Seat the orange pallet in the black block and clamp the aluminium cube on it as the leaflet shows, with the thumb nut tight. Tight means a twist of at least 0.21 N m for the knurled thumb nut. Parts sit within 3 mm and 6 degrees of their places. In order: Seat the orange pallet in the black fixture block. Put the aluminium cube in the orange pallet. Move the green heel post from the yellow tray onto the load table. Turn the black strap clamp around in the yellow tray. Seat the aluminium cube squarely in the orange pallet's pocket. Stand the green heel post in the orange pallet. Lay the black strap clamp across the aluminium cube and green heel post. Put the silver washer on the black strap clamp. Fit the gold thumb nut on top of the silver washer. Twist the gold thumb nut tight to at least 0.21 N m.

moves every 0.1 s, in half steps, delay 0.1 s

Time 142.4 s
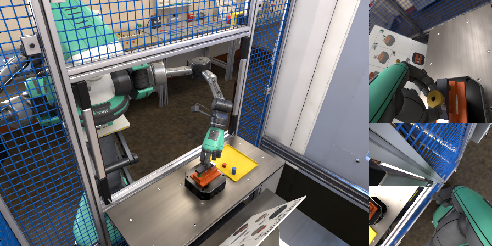C534 R415610438576558531471571436096t515488623i521606624m504606625r487607622l472604602e337614397 L528669439501600502541498591025t516474624i524433625m506435625r490457556l478458551e522617540

L497500500501608504500e499502399
L497500500501608504500
L498502501501608504500
L497502502502608503500e473498389
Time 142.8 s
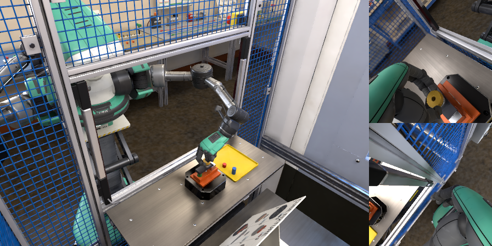C534 R415610438576558531471571436096t515488623i521606624m504606625r487607622l472604602e336614397 L528669439500600501593499536025t516474624i524433625m506435625r490457556l478458551e522619520

L497502502501608502500
L498500501501600502500
L498500501503562500500e475494446
L498500501502524499500
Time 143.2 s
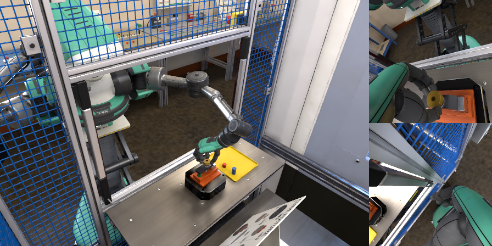C534 R415610438576558531471571436096t515488623i521606624m504606625r487607622l472604602e337614397 L527669439499600501592501461024t515474624i524433625m506435625r490457556l478458551e516619500

hold
Lt499486496i500507498m500506497
Lt499489498i500505499m500505498
L498502501500496500500t500496500i500502500m500502500
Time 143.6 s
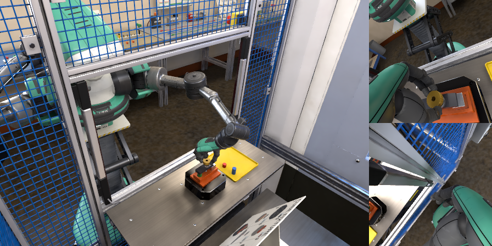C534 R415610438576558531471571436096t515488623i521606624m504606625r487607622l472604602e336614397 L527669439500600501587501451025t516474624i524434625m506435625r490457556l478458551e515618497

L500502500497494500500t501500500i499499500m500499500
L500502500497494500500t501501500i499498500m500499500
Lt500501500i500498500m500498500
L501502502500494500500t500502500i500497500m500497500
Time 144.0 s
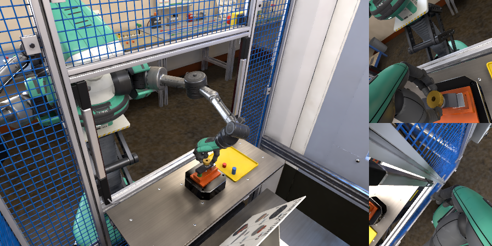C534 R415610438576558531471571436096t515488623i521606624m504606625r487607622l472604602e336614397 L527670439500600500589500454028t515476625i524432625m506434625r490457556l478458551e515618498

L500500500500488500500t500505500i500495500m500493500r500501501l500501501
L500500500500466500500i500496500r500501502
L500498500500444500500t500502500r500502506l501502505
L502498503500418500500r500501504l501501504e527498573
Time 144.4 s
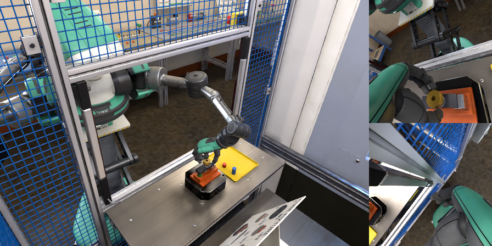C534 R415610438576558531471571436096t515488623i521606624m504606625r487607622l472604602e336614397 L527670439500600500594500465037t515480625i524428625m506428625r490458557l478459551e517618501

L502498503499400498500r500503504l501502504
L501498502499392498500r500501505l501501503
L501496502498390501500e515494613
L501496502498390501500r500499503l500500502
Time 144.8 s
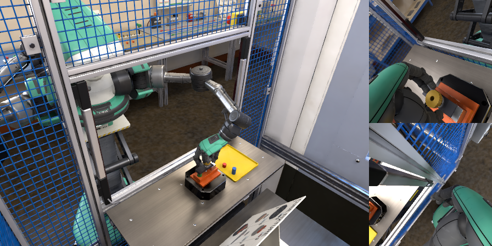C534 R415610438576558531471571436096t515488623i521606624m504606625r487607622l472604602e336614397 L528670439501600501595499532038t515480625i524427625m506427625r490461563l479461557e522618519

L501498502500390500500
L500498500499396498500r500500501l500500501
L498498501497402500500l500500501e491490569
L498498501497406500500
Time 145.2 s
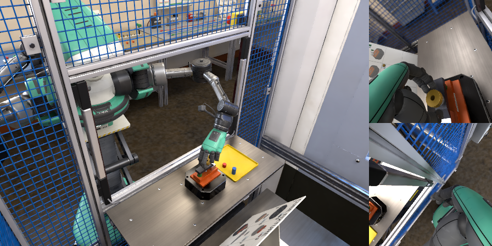C534 R415610438576558531471571436096t515488623i521606624m504606625r487607622l472604602e337614397 L528670439500600501544499590038t515480625i524427625m506427625r490460566l479461559e523617539

L498496501499410498500
L500498500499412498500
L500498500499412498500
L500500500500410497500
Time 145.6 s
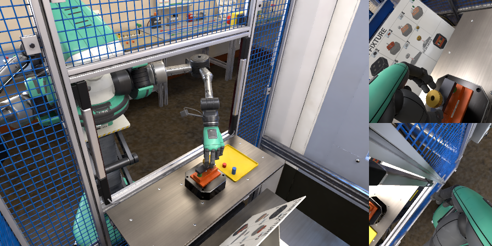C534 R415610438576558531471571436096t515488623i521606624m504606625r487607622l472604602e336614397 L528670439499600500479500598038t515480625i524427625m506427625r490460566l478461559e521615547

L500498500500402497500
L500498500502396499500
L500500500502392499500
L499500498502392499500
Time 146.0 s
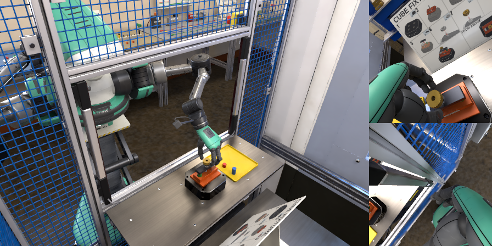C534 R415610438576558531471571436096t515488623i521606624m504606625r487607622l472604602e336614397 L528670440499600499420499560038t515480625i524427625m506427625r490460566l478461559e522612539

L497498500503426498500e496480424
L497498500503468498500
hold
hold
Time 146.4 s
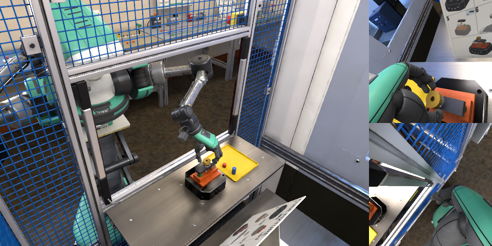C534 R415610438576558531471571436096t515488623i521606624m504606625r487607622l472604602e336614397 L528670439500600499401500511038t515480625i524427625m506427625r490460566l478461559e522609525

Lt500497500i500502500m500502500
L500500500t500494500i500505500m500505500
Lm500505500
Lt499495500i500505500m500505500
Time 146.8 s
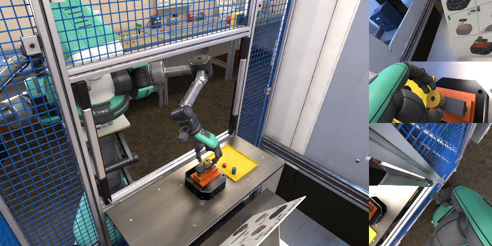C534 R415610438576558531471571436096t515488623i521606624m504606625r487607622l472604602e336614397 L528670439500600500401500511034t516477625i524429625m506429625r490460566l478461559e521609525

Lt499500500i500505500m500505500
Li500501500m500505500
L500500500500502500500t500498500i500501500m500501500
L500500500500520500500t500491498i499503499m500501499r500500499
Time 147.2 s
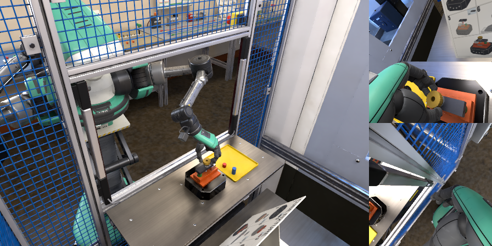C534 R415610438576558531471571436096t515488623i521606624m504606625r487607622l472604602e336614397 L528670439500600500401500511028t515476625i524433626m506434626r490460566l478461559e521609525

L500500500500542500500t501487497i499506499m500503498r500500497l501499498
L501500502500572500500t500489498i499505499l501499497
L501498502500596500500t500489497i500506498m500504498r500500497
L501498502498604501500t500488497m500505498r500500497l501500498e497522584
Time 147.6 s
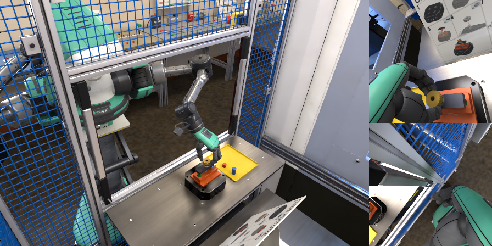C534 R415610438576558531471571436096t515488623i521606624m504606625r487607622l472604602e336614397 L528670439500600500413500549025t516473625i524433626m506434625r490460563l479461557e522611533

L503500500498604501500t500487496i499507498m500506498r500500497l501500498
L502498499498600501500t500486496i498508498r500500497l500500498
L502498499498594501500r500500497l500500498
L502498499498590501500i499508498l500500498
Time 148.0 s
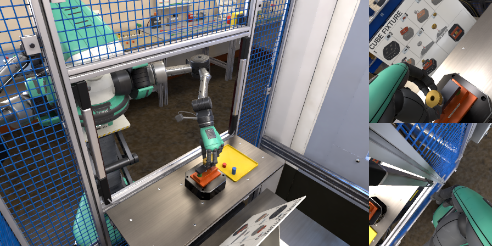C534 R415610438576558531471571436096t515488623i521606624m504606625r487607622l472604602e336614397 L528670439500600501469499595024t516473624i524433625m506434625r490460560l479460554e521616546

L502498499498588501500r500499498l500499498
L502498499498590501500
L499500498500596503500
L499500498500604503500r500499499l500499499
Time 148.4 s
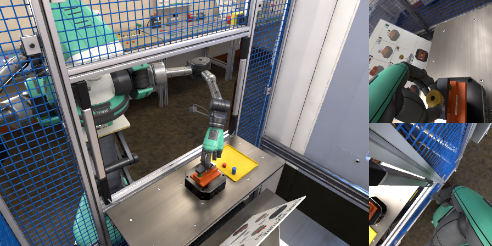C534 R415610438576558531471571436096t515488623i521606624m504606625r487607622l472604602e336614397 L528670439501600501533499594024t516473624i524433625m506434625r490459558l479460552e522618544

L499500498500610503500
L499500498500612503500
L497500500500612503500t499486496r499499499l500499499e492502384
L497500500501612502500
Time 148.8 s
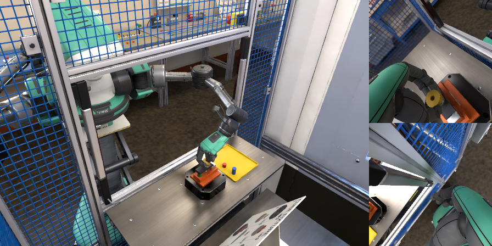C534 R415610438576558530471571436096t515488623i521606624m504606625r487607622l472604602e336614397 L528670439501600499591500542024t516473624i524433625m506434625r490459557l478459552e523621526

L497500500501614502500e471492383
L496500501501612502500
L496498501503584500500
L497498500503540500500
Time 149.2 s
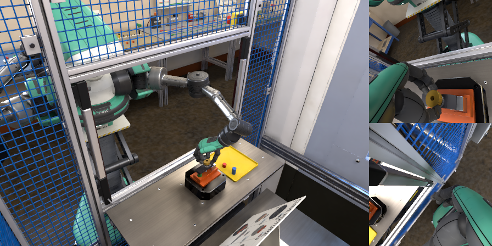C534 R415610438576558531471571436096t515488623i521606624m504606625r487607622l472604602e337614397 L528670439500600499594500465024t515473624i524433625m506434625r490458556l478458551e518620504

hold
L496500501502502499500t500488497i499507498r500499499
L497500500t500490498i499505499m500504499
hold
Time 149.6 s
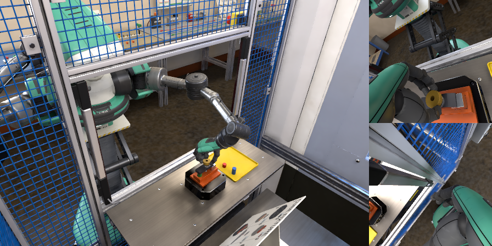C534 R415610438576558531471571436096t515488623i521606624m504606625r487607622l472604602e337614397 L528670439500600500590500456024t515473624i524434625m506435625r490457556l478458551e516620499

L498498501500498500500t500495499i499502499m500502499
L498500501500496500500t500499500i500501500m500500499r500501500
L499500498500494500500t500501500i500499500m500499500
Lt500501500i500498500m500498500
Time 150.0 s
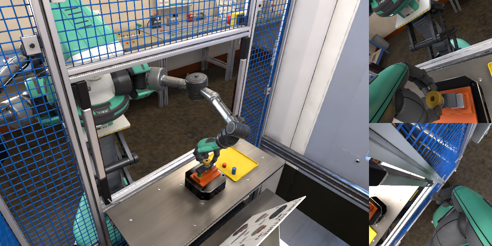C534 R415610438576558531471571436096t515488623i521606624m504606625r487607622l472604602e337614397 L527670439500600500590500457026t515475625i524433625m506434625r490458556l478458551e516620500

L500500500500494500500t500502500i500498500m500498501
L500500500500492500500t500503500i500497500m500496500
L500498500500476500500t500504500i500496500m500495500r500501502l500501501e506494518
L501498502500454500500r500501506l501503503
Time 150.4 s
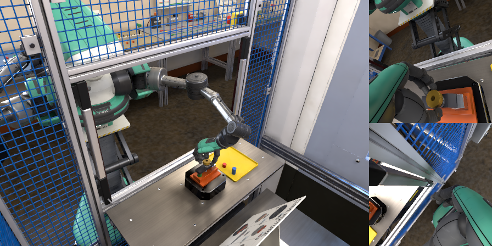C534 R415610438576558531471571436096t515488623i521606624m504606625r487607622l472604602e336614397 L527670438500600500593500463032t515477625i524430625m506430625r490458556l478458551e517620500

L502498503500428500500m500497500r500501505l501502506
L501500502500408500500l501501504e527500588
L501498502500396500500r500500505l500500502
L501498502500392500500l500500502
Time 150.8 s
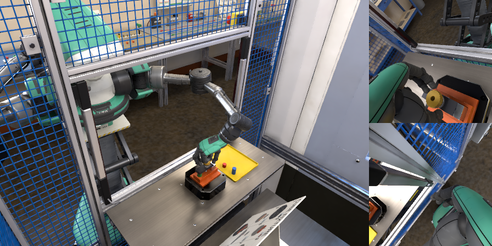C534 R415610438576558531471571436096t515488623i521606624m504606625r487607622l472604602e336614397 L528670439500600500598499518038t515480625i524427625m506427625r490459561l478460556e521619512

L502496503497390500500r500500504e508492613
L501496502497392500500
L500496503497396500500l500500502
L500500503500400500500
